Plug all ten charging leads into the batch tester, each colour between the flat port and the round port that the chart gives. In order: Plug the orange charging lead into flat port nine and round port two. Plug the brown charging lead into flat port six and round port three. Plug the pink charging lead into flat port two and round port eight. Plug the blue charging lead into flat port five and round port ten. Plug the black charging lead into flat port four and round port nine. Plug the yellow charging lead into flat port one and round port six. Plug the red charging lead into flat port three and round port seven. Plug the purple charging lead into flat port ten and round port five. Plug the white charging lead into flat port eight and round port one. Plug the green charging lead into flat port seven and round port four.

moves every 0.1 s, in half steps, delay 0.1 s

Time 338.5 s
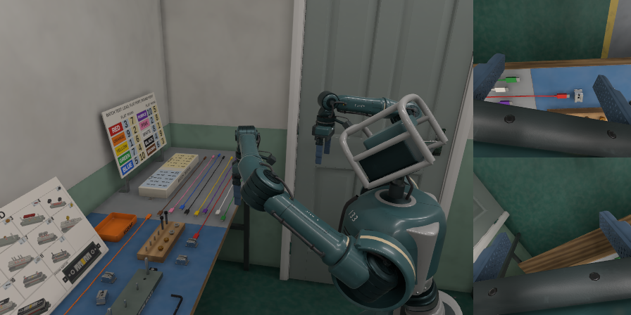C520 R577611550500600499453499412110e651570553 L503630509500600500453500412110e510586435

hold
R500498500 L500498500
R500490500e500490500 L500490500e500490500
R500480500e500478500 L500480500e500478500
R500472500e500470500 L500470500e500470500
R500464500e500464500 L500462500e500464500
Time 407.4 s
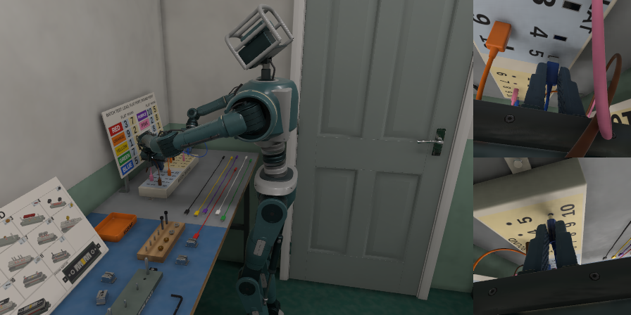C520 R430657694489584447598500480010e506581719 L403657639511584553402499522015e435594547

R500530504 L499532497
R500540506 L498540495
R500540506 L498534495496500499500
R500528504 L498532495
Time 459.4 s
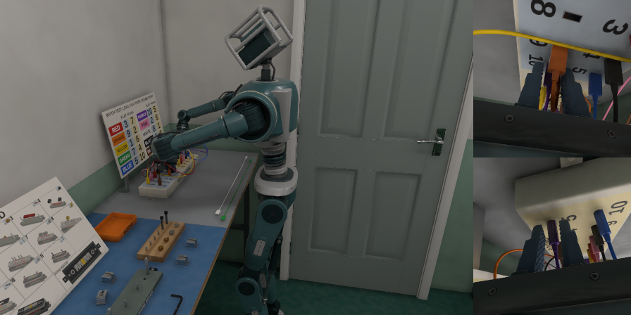C520 R416660697489584446598500480019e491587710 L417659635512584553402501521023e434594538

R500482500 L502478501
R500466500 L500456500
R500450500 L498432499
R503432499502500501500 L503410493496500500500
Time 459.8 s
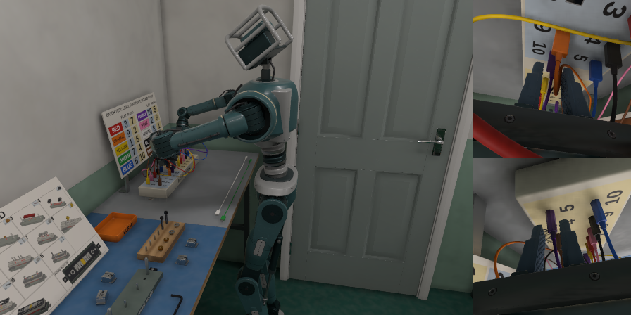C520 R416654697489584446598500480019e492585712 L418652635512584553402501522023e433591537

R505416498504500500500 L512400481489500502500e484430487
R515412495512500496500 L523406462479500505500
R529418492520498493500e534444522 L535424438469500507500
R544430487529500492500 L547446417462500509500
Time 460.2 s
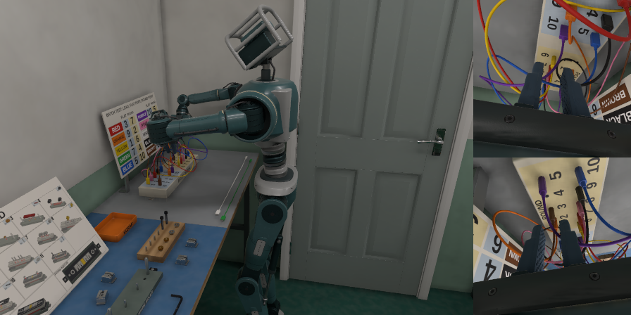C520 R419634696491589455598500480019e499573718 L422629627509592539402500521023e430573532

R560446483538500491500 L556468399458500509500
R577464478543500489526 L564484390456500509520
R588478472546500488500 L566494386458500508500e507452466
R596488468547500488500e535476509 L566502384460500508523
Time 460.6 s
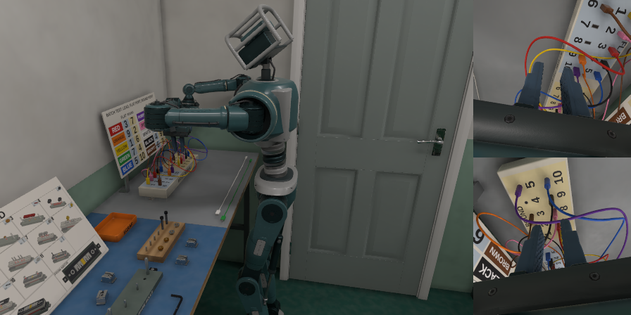C520 R433625693496598481598500480026e507566721 L434624607503599513402500521023e430564527

R598498467547500488500 L569506383460500508500
R596508468546500488500 L568512385460500508500
R591518471541500488500 L565520388458500508500
R578522475536500490500 L559526398464500505500
